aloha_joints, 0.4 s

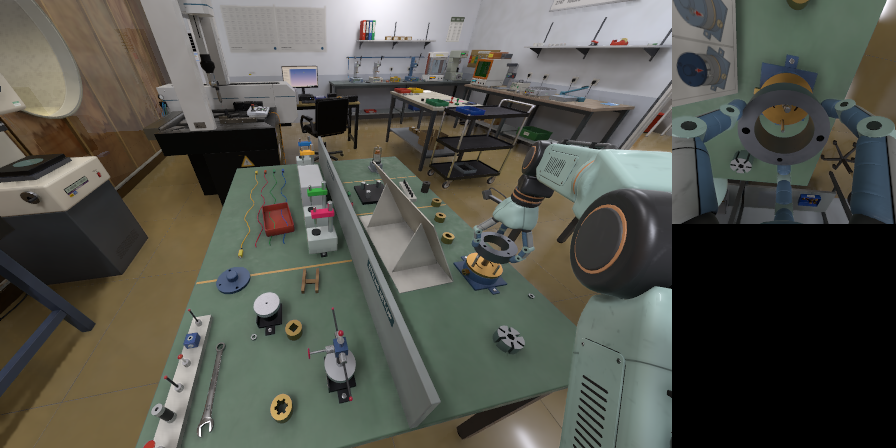R joints 28 27 67 6 74 72, 516 -261 135, 4 -2 -100, -18 -98 1, 90, tips 0 -53 146, 46 26 147, -46 27 147. Torso joints 158. Base. Camera 69 206 571, 79 -3 -62, -3 -100 0
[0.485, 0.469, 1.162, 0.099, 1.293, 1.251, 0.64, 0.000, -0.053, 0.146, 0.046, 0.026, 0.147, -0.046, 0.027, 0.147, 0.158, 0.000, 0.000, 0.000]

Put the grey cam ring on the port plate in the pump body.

[0.485, 0.525, 1.060, 0.092, 1.374, 1.308, 0.53, 0.000, -0.019, 0.139, 0.003, 0.002, 0.132, -0.003, 0.002, 0.132, 0.158, 0.000, 0.000, 0.000]
